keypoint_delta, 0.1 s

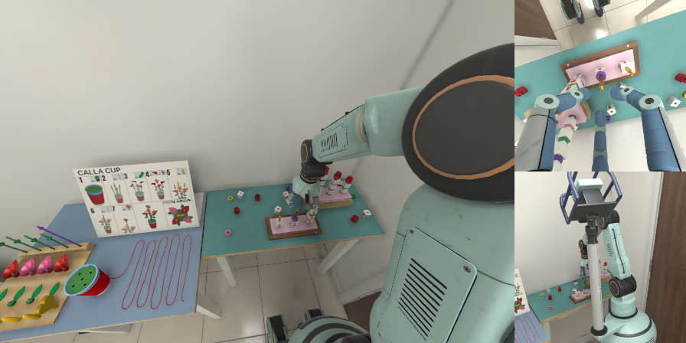R 163 553 365, -1 100 1, -77 -1 64, 37, tips 0 -26 146, 23 13 146, -22 13 147. Base. Camera 1523, 0 72 69, 100 0 0

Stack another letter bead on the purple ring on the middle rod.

R514476517489500486506500514t500499500i501501500m498501500 B500500500
